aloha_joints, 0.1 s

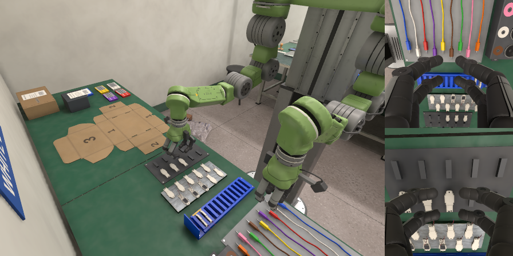R joints 4 -16 80 39 134 128 -50, 508 -225 47, 0 0 -100, -100 -1 0, 27, tips 19 -22 131, 18 22 130, -18 22 130, -18 -21 131. L joints -3 -12 87 43 106 164 -71, 505 172 163, 0 0 -100, 100 0 0, 18, tips 18 17 147, 18 -17 146, -18 -17 146, -18 17 146. Torso joints 669. Base. Camera 897 277 636, -55 -60 -59, -75 66 2
[-0.058, -0.206, 1.521, 0.748, 1.846, 2.865, -1.243, 0.14, 0.018, 0.017, 0.147, 0.018, -0.017, 0.146, -0.018, -0.017, 0.146, -0.018, 0.017, 0.146, 0.062, -0.282, 1.389, 0.678, 2.347, 2.226, -0.864, 0.22, 0.019, -0.022, 0.131, 0.018, 0.022, 0.130, -0.018, 0.022, 0.130, -0.018, -0.021, 0.131, 0.669, 0.000, 0.000, 0.000]

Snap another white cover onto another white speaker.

[-0.058, -0.206, 1.520, 0.749, 1.847, 2.865, -1.242, 0.15, 0.018, 0.017, 0.147, 0.018, -0.017, 0.147, -0.018, -0.017, 0.147, -0.018, 0.017, 0.147, 0.062, -0.277, 1.338, 0.667, 2.402, 2.137, -0.808, 0.22, 0.019, -0.022, 0.131, 0.018, 0.022, 0.130, -0.018, 0.021, 0.130, -0.018, -0.021, 0.131, 0.669, 0.000, 0.000, 0.000]
